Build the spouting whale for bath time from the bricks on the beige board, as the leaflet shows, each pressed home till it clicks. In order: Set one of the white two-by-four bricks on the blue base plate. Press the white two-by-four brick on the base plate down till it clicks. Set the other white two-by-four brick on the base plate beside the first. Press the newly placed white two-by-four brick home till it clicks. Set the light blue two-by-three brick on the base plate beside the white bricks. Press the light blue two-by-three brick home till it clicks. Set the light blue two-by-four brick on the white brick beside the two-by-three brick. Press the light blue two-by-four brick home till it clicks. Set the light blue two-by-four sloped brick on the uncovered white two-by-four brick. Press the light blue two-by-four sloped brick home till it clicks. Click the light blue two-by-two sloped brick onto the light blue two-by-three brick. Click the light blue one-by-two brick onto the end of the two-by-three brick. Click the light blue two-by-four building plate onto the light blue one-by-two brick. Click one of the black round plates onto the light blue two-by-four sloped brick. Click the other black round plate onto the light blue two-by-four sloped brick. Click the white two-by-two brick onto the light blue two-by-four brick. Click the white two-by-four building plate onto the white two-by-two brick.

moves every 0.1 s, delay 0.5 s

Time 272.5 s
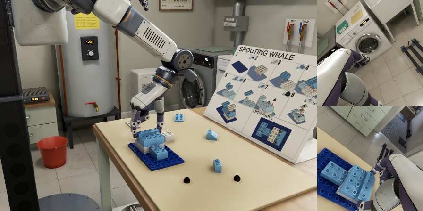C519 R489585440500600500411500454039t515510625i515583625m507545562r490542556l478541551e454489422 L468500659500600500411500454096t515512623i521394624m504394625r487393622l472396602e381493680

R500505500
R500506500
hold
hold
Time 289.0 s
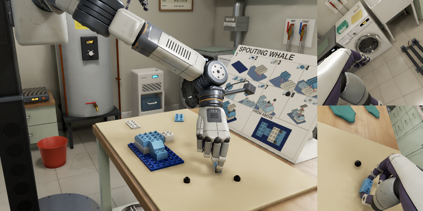C519 R534592409500600500496500400014t515526624i515567625m507544568r490540560l479540554e462503429 L468500659500600500411500454096t515512623i521394624m504394625r487393622l472396602e381493680

R469490509500528500500m500501498r499501499l500501499
R469492509500528501500
R468493509501528501500
R468494510501528501500r500502499
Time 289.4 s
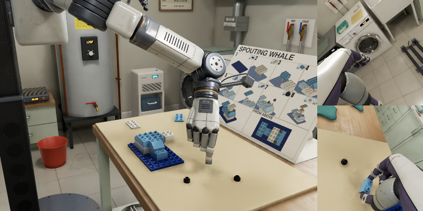C519 R526586411501600500472500404014t515526624i515567625m507544564r490541557l479541552e460498426 L468500659500600500411500454096t515512623i521394624m504394625r487393622l472396602e381493680

R470497509501527500500
R473500508501525500500
R479503506500519501500
R487508504500512501500
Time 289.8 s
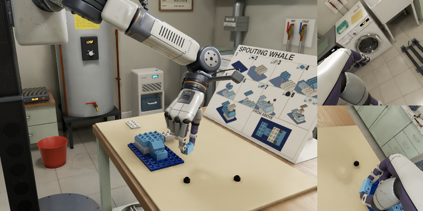C519 R512582415501600500436500423015t515526624i515567625m507545563r490542556l478542551e457494424 L468500659500600500411500454096t515512623i521394624m504394625r487393622l472396602e381493680

R493508502501506500500
R498504501501503500500
hold
hold
